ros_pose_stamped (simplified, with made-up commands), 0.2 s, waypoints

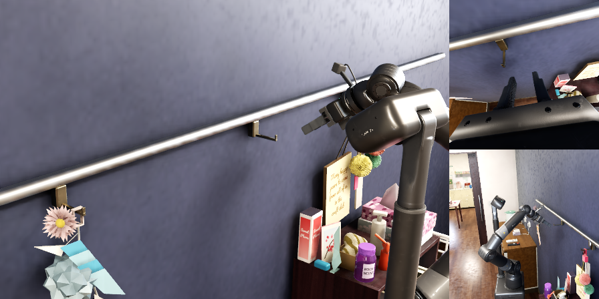R 356 -81 485, 78 16 -60, 23 -97 3, 35. Camera -598 1017 908, 72 -62 -32, -65 -76 1
pose: {position: {x: 0.3555, y: -0.0815, z: 0.4850}, orientation: {x: -0.889, y: -0.110, z: -0.444, w: 0.037}}
gripper: {position: 0.0355}

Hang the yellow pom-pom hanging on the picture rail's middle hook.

pose: {position: {x: 0.3668, y: -0.1499, z: 0.4847}, orientation: {x: -0.888, y: -0.099, z: -0.447, w: 0.029}}
